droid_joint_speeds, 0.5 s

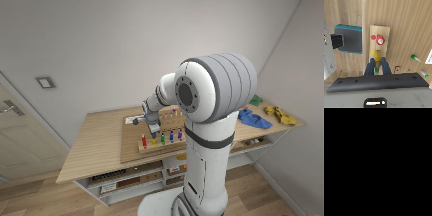R joints -15 8 127 0 45 -87, 431 101 139, 1 0 -100, 98 21 1, 20. Torso joints 494. Base. Camera 8 133 679, 77 -16 -62, -20 -98 0

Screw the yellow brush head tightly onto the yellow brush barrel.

[0.00, 0.00, 0.00, -0.01, 0.00, 2.20, 1.00, 0.000, 0.000, 0.000, 0.000]
